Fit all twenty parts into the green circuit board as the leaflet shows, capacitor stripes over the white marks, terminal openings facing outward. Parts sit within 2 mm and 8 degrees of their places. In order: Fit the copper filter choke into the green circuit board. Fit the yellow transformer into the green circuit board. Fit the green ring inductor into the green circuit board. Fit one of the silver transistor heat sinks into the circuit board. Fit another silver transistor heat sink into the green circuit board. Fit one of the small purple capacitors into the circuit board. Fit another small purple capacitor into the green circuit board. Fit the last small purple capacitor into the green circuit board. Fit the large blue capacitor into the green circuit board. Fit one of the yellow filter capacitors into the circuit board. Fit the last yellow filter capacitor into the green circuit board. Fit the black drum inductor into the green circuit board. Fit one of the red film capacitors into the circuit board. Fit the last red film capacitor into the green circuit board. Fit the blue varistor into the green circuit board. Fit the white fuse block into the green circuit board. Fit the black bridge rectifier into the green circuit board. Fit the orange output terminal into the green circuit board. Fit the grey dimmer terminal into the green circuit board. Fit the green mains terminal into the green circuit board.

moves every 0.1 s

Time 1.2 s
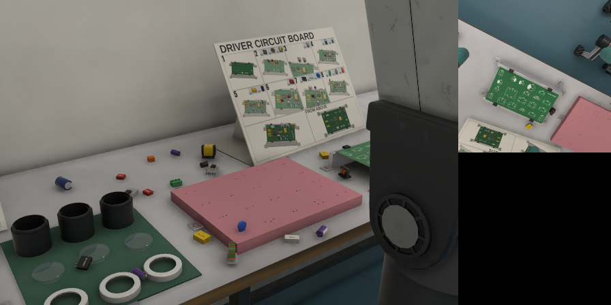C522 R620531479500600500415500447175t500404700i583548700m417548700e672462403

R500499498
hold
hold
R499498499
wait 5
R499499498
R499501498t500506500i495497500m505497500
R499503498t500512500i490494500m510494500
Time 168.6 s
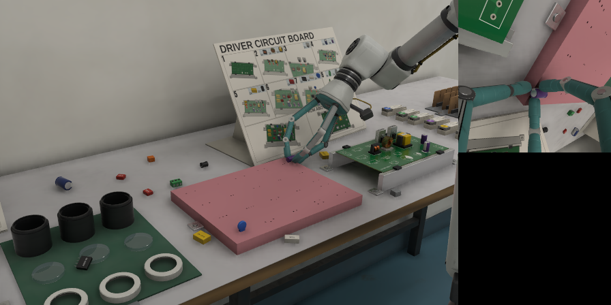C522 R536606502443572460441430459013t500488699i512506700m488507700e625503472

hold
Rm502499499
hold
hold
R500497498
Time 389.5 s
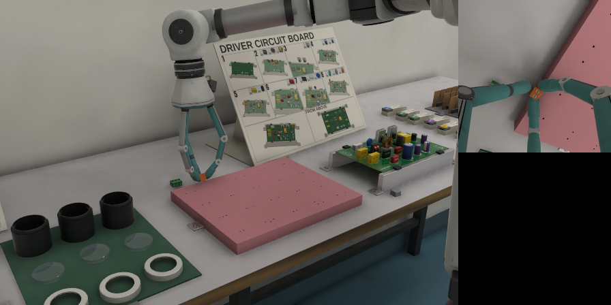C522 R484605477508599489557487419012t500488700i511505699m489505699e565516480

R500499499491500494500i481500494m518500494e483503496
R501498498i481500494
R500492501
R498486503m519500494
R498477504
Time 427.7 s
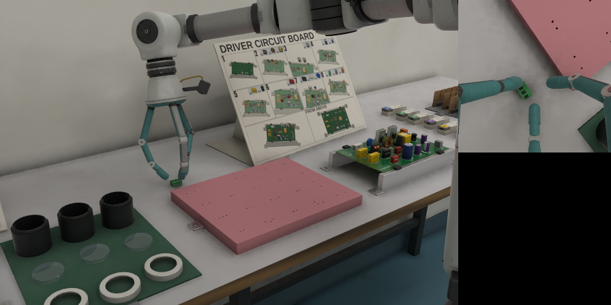C522 R472605479513597477448487416035t500476699i520512699m480512699e549519475

hold
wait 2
R501498498
R502498497
hold
hold
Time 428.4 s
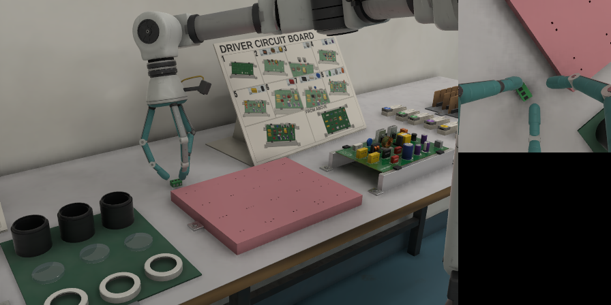C522 R472605479512597477448487416035t500476699i520512699m480512699e549519475

hold
R501504499
R501509499
R501513499
R500512498t500502500i498499500m502499500
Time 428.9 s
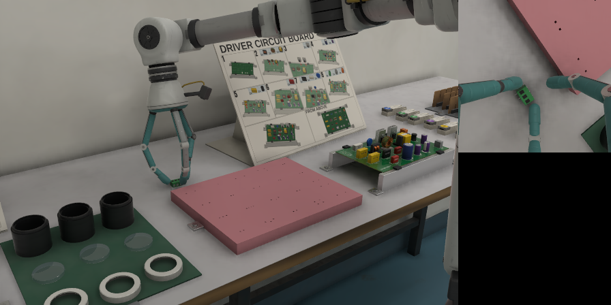C522 R472608479512597477448487416035t500476699i520512699m480512699e549521475

Rt500505500i496498500m504498500
hold
Rt500504500i496498500m504498500
Rt500501500i500499500m501500500
Rt500502499i498499499m502498499
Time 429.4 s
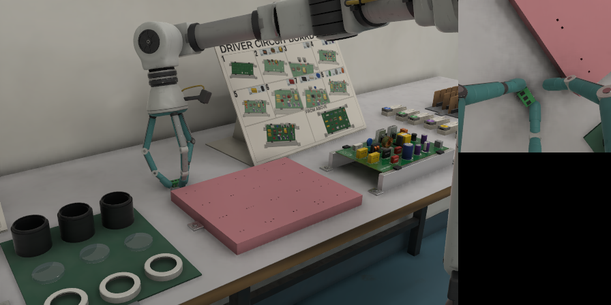C522 R472610479512597477448487416025t500481699i516509699m484510699e549521475

Rm502498499
R501499499t500502500i498499500
hold
hold
hold
hold
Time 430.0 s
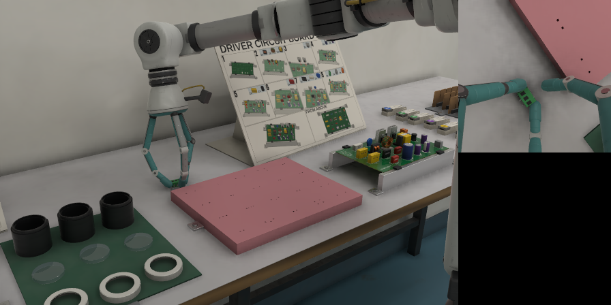C522 R472610479512597477448487416023t500482699i514508699m484510699e549521475

R500492499
R501485499
R503481499500497501500
R508483501501493502500
R518488505502482504500
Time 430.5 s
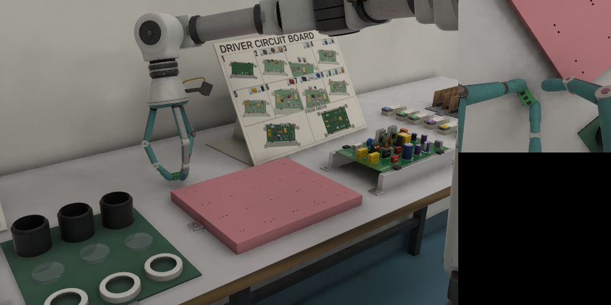C522 R473605480512597478450487414023t500481700i514508699m484510699e551519476

R529491510503470506500
R539494513503459508500
R544494515504453508500
R546495517504450507500
R546494518505448506500
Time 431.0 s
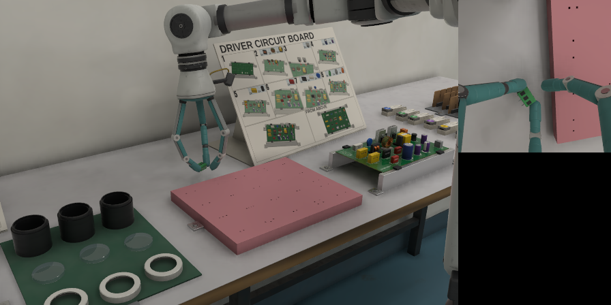C522 R488603487511599490507489401023t500481700i514508699m484510699e568515481

R546495518505448504500
R546495518505447503500e548489502
R545495518505447500500e546489500
R544494518506447499500e546490498
R543494517506448497500e545492496
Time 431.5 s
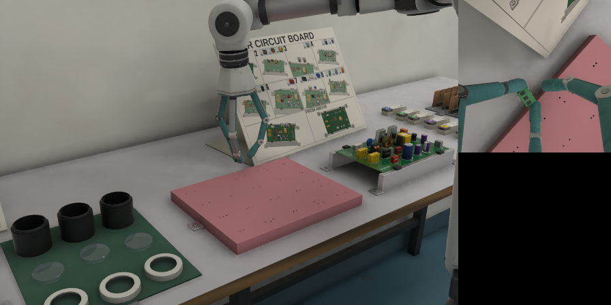C522 R508601496508599506576497435023t500481700i514508699m484510699e589511482

R543494517506448496500e545492494
R542494517506448494500
R541494516507449493500
R537494514506454492500
R531496511506461492500
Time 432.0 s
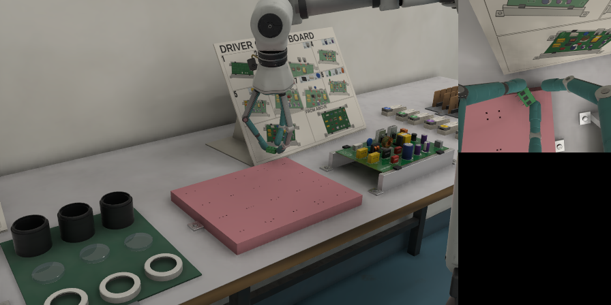C522 R526599505506598521600493506023t500481700i514508699m484510699e608507478

R522501508504472494500
R514506504503482496500
hold
R503503499
hold
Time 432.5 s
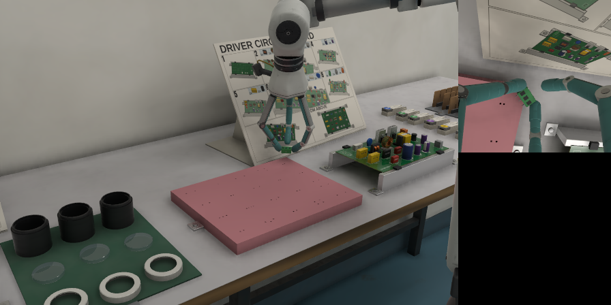C522 R532601508505596527594486532023t500481700i514508699m484510699e614507477

R500499499
hold
hold
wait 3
R499499498
hold
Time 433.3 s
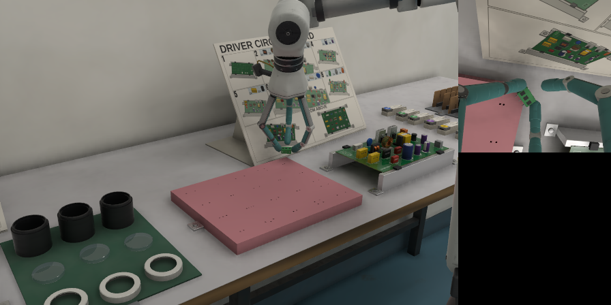C522 R532601508505596527594486532023t500481700i514508699m484510699e613507477

hold
hold
R501504499499500500500
R501510499
R501512499
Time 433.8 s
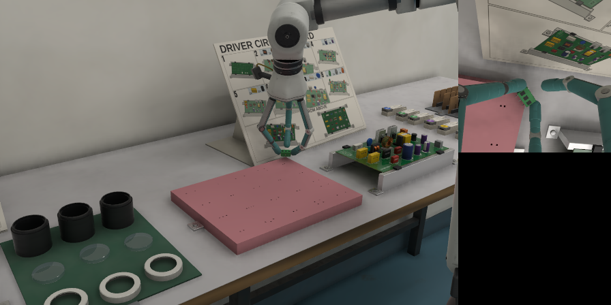C522 R532603508505597526594487532023t500481700i514508699m484510699e613507477

R500509499
R500504499
hold
R501495499
R503490498500503499500
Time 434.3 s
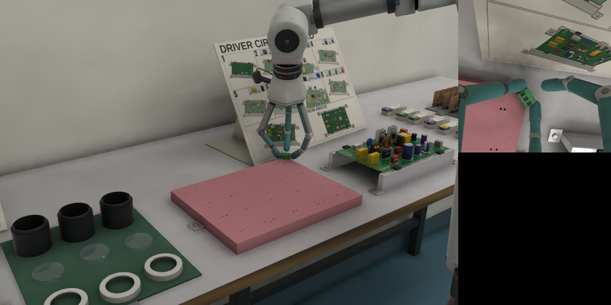C522 R532605508505597526594486532023t500481700i514508699m484510699e612508477

R506489495502510497500
R511491490505519494500
R516495483510529491500
R521496479514537488500
R523497476518541487500e464506509
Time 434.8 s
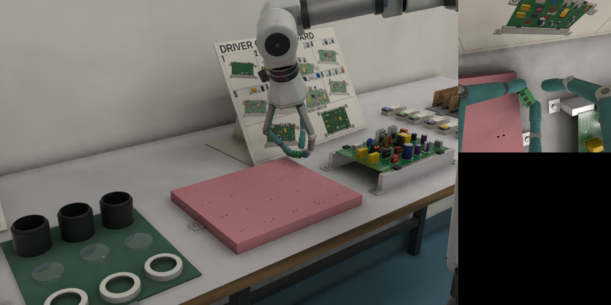C522 R539602503526591531596474493023t500481700i514508699m484510699e607509479

R523497477520540487500
R518497481518532490500
R513498486514523493500
R507504490509513496500
R502509493
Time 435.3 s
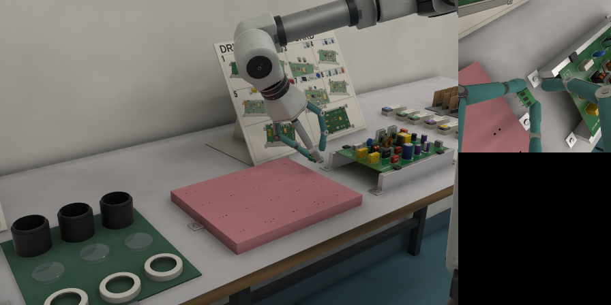C522 R547602497549580535582470452023t500481700i514508699m484510699e595511481

R498512495
R497512496499500500500
R497506497497500504500
R499500498494500509500
R501495499491500514500
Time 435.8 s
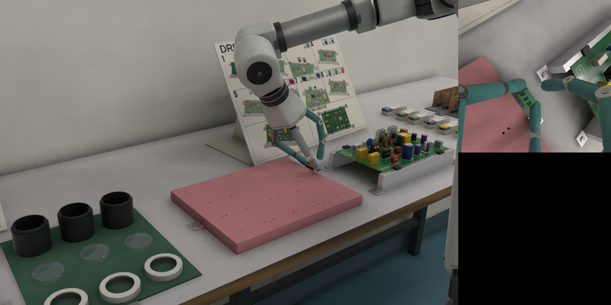C522 R546605496545584531584472452023t500481700i514508699m484510699e595513481

R502493500488500518500
R503493500487500520500
R503494501486500521500
R503495500486500520500
R503495501486500520500
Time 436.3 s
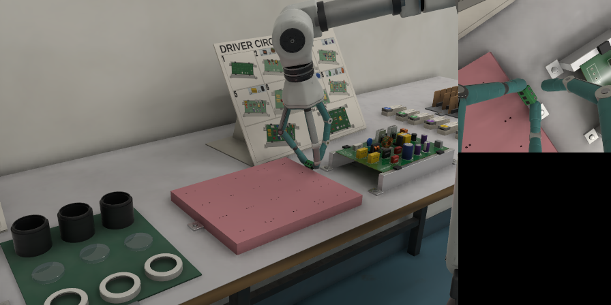C522 R545605495519597513589488457023t500481700i514508699m484510699e614508476

R502496500488500518500
R501496501490500515500
R500497500494500510500
R501497500
R503492500
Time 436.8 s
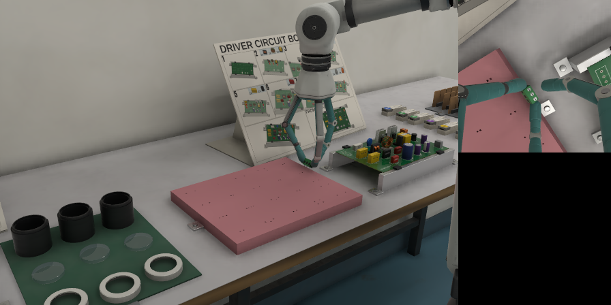C522 R545604495502600501590499457023t500481700i514508699m484510699e625505472

R506485502
R508481503502500498500
R510481503504499495500
R517486504509499488500
R525491506514498482500
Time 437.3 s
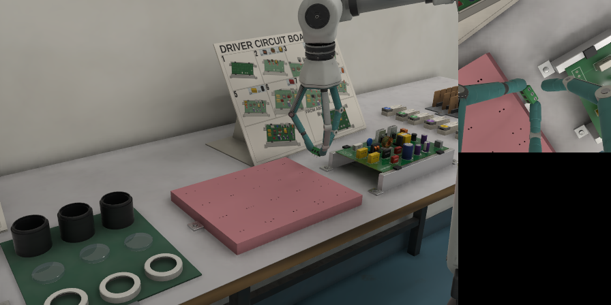C522 R549598497508600506590496458023t500481700i514508699m484510699e627504471

R532495508518498476500
R534496508520498473500
R530496507518499475500
R523497505515499480500
R514498503510500488500
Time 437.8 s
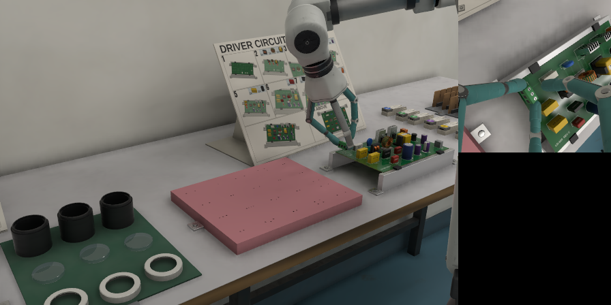C522 R565596503541585532586475456023t500481700i514508699m484510699e620506474

R507498501505500494500
hold
hold
hold
R500502498501502498500t500504499i497498499m503495499
R500505498501504497500
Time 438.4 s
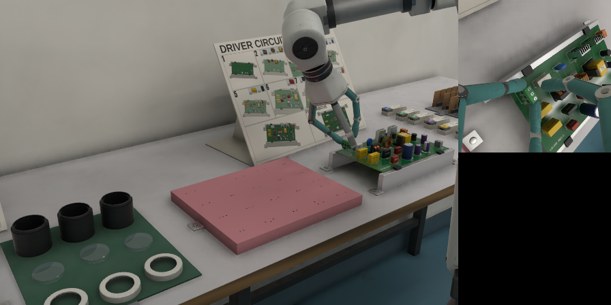C522 R566595503544583534585473455023t500481700i514508699m484510699e618507475

R500504498501504498500t500505498i497498499m504495499
hold
Rt500504499
R500499498
hold
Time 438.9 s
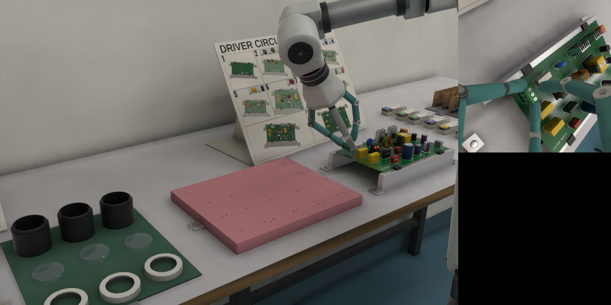C522 R566597503547582533583472451020t500483699i511506698m484510699e616508476

hold
hold
R499501499499499498500
R498502499498499497500
R498502499
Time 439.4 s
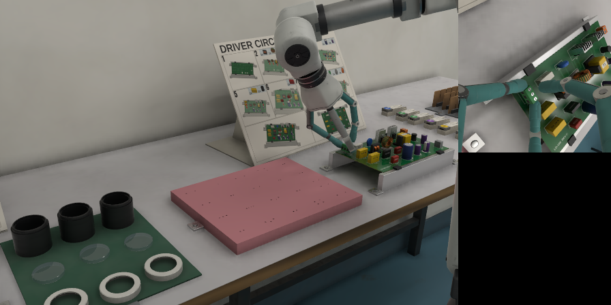C522 R565598503549581533583469453020t500482699i511506698m484510699e614508476

hold
hold
R501499499
hold
hold
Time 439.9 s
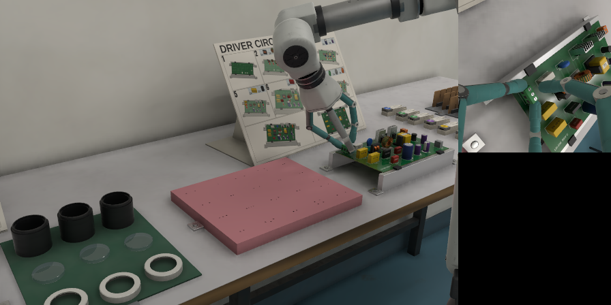C522 R566598503549581532582469453020t500483699i511506698m484510699e614509476

hold
R500499498
R500500498t500503499m504496499
R500500499t500501500m501499500
Rt500499500m499500500
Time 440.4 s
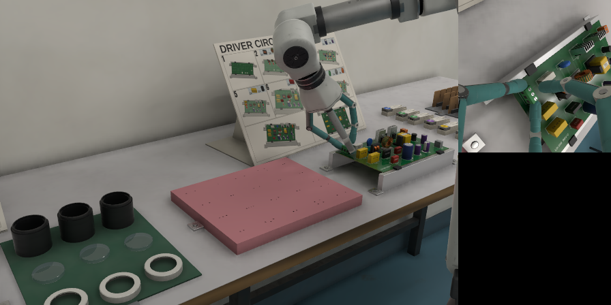C522 R566598503549581532582469453020t500482699i511506698m484511700e614509476

R501499499t500498500i501501500m499500500
Rt500498500i502501500m498501500
Rt500497500i503502500m498501500
Rt500497500i504502500m497502500
Ri506503501m498501500
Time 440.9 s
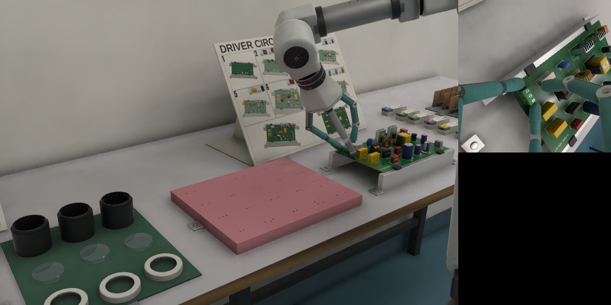C522 R566599503549581532582469453027t500478699i514508698m481512700e614509476

Rt500498500i506503501
hold
Ri502502501
hold
Ri501501500
Rm499499500
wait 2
R501490498499500502500t500494500i505503500m495503499
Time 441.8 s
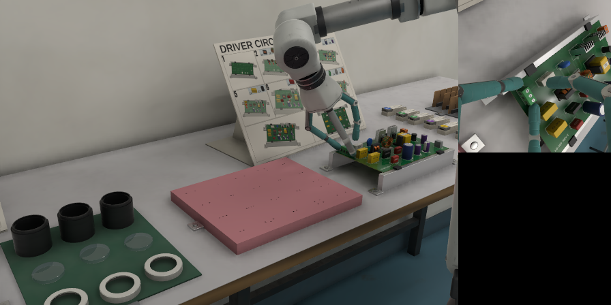C522 R566599503549581532582469453034t500477699i520512699m479511700e614509476

R503481497497500504500t500489500i510505500m490506499
R507467494493500511500t500484500i514508500m486508500
R510458491489500517500t500488500i511506500m489507500e552483476
R512452488486500522500e561485468
R512451486485500524500e560490463
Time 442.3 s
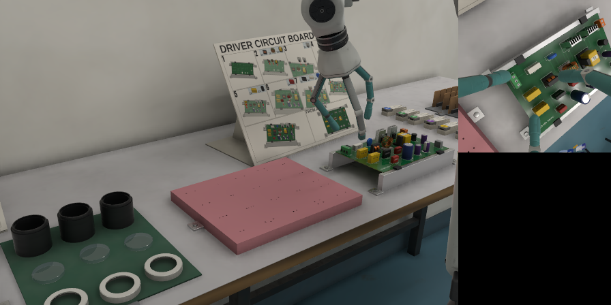C522 R568584500531593520588480456069t500459699i535520699m464521699e629503469

R510451485484500524500e553496463
R508453485485500523500e545500465
R506460487487500519500
R504469490491500515500
R502481493494500509500
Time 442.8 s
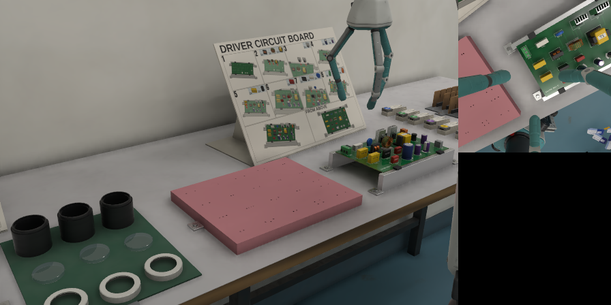C522 R569568493502600502591499459069t500459699i535520699m464521699e648503456

hold
hold
hold
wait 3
R501499499
hold
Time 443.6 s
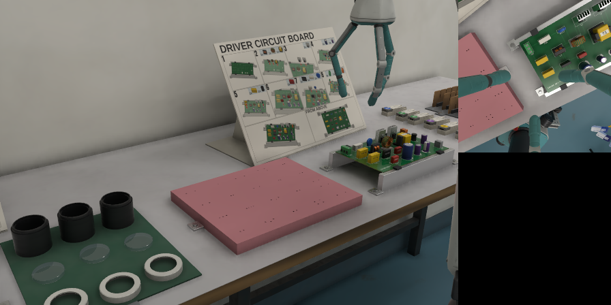C522 R569567493500600500591500459069t500459699i535520699m464521699e649503454

hold
R500499499
hold
hold
hold
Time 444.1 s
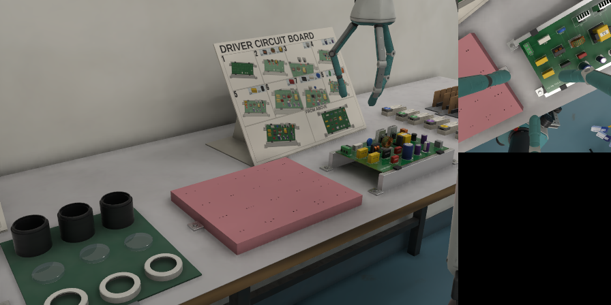C522 R569567493500600500591500459069t500459699i535520699m464521699e649503454

hold
hold
hold
hold
hold
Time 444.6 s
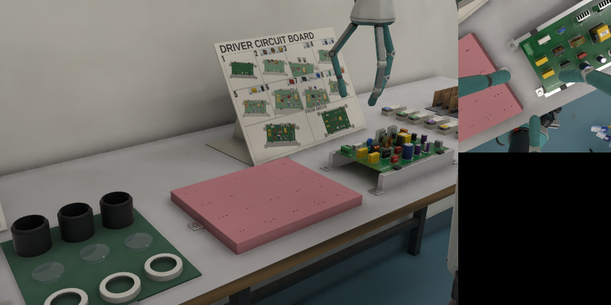C522 R569567493500600500591500459069t500459699i535520699m464521699e649503454

done
